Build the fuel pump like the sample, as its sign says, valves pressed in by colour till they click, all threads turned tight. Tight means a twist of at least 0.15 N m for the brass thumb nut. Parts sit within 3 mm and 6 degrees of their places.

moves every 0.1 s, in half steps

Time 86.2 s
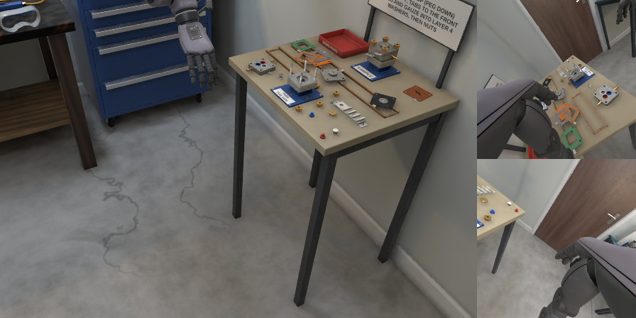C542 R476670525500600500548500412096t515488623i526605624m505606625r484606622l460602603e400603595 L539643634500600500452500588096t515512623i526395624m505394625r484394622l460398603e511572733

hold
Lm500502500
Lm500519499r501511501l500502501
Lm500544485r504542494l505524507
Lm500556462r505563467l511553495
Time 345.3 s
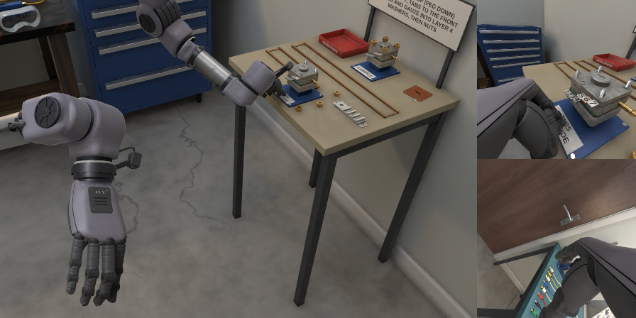C542 R443654349464587466556490417096t515488623i526605624m505606625r484606622l460602603e365626395 L535700544556580521535500406000t521456581i520452625m505457574r489460566l473462560e446633535

L500486500i500499500
L498480498i500502499
L492472497
L487468493i500502500
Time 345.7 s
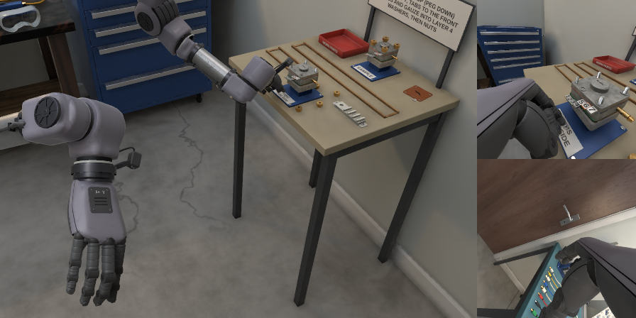C542 R443654349464587466556490417096t515488623i526605624m505606625r484606622l460602603e365626395 L534695544556580521535500406000t521456580i520452624m505457574r489460566l473462560e445633536

L487470493
L492478495i500501500
L496488498
hold
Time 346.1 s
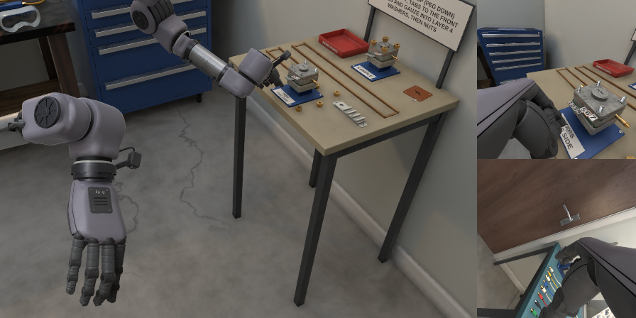C542 R443654349464587466556490417096t515488623i526605624m505606625r484606622l460602603e365626395 L532691543556580521535500406000t521456580i520454624m505457574r489460566l473462560e442632536

hold
hold
Lt500500502i500497501
Lt499502517i502483504
Lt497519538i504462505
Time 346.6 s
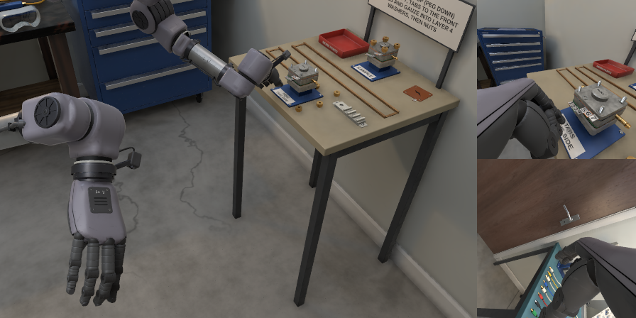C542 R443654349464587466556490417096t515488623i526605624m505606625r484606622l460602603e365626395 L532691543556580521535500406000t521456590i521446627m505457574r489460566l473462560e442632536

Lt495542541i505450500
Lt495552526i504456497
hold
Lt499520498
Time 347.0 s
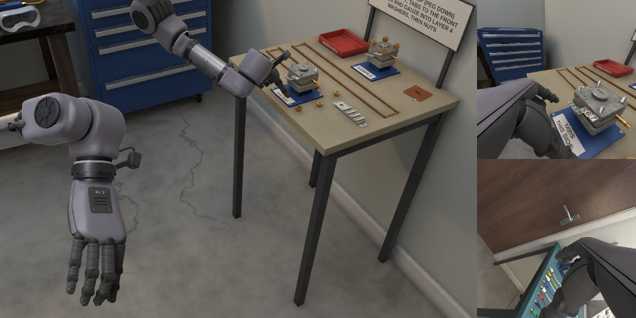C542 R443654349464587466556490417096t515488623i526605624m505606625r484606622l460602603e365626395 L532691543556580521535500406065t515507624i525399626m505457574r489460566l473462560e442632536

Lt500507498
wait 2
Lt500501500
hold
R500492500e500494500 L500494500i500498499e500494500
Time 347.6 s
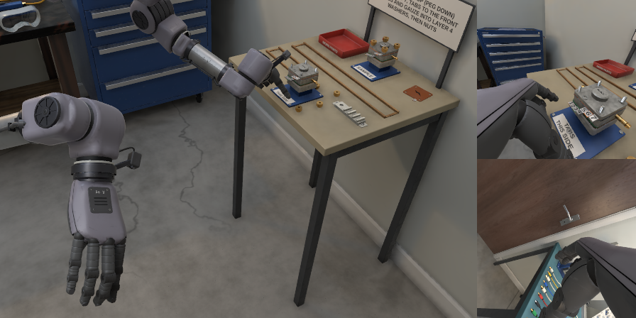C542 R443654349464587466556490417096t515488623i526605624m505606625r484606622l460602603e365626395 L532691543556580521535500406071t515512623i526397625m505457574r489460566l473462560e442632536

R500480500e500480500 L500480500e500480500
R500462500e500464498 L500464500e500464500
R500450500e501456494 L500452500e500456502
R500448500e501454494 L500448500e498456502
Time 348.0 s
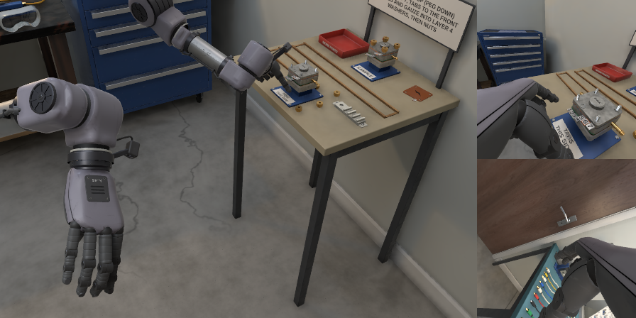C542 R443646349464587466556490417096t515488623i526605624m505606625r484606622l460602603e365620394 L532684543556580521535500406069t515512623i525400626m505457574r489460566l473462560e442626537

R500454500e502456496 L500452500e500458500
R500458500e500458500 L500458500e500458500
R500458500e500458500 L500458500e500458500
R500458500e500458500 L500458500e500458500
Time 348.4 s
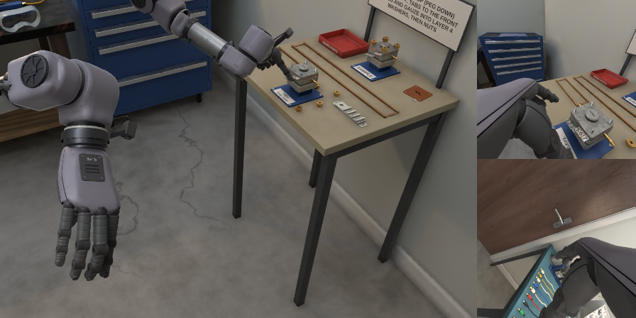C542 R443638349464587466556490417096t515488623i526605624m505606625r484606622l460602603e365610393 L532675543556580521535500406069t515512623i525400626m505457574r489460566l473462560e442617537

R500462500e500460504 L500462500e502460498
R500474500e499464512 L500474500e504462496
hold
hold
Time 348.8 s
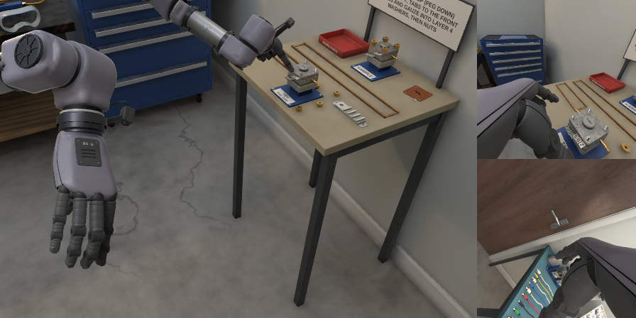C542 R443631349464587466556490417096t515488623i526605624m505606625r484606622l460602603e365603395 L532668543556580521535500406069t515512623i525400626m505457574r489460566l473462560e442609536

hold
hold
hold
L504500504497504508500t500498501i500499500
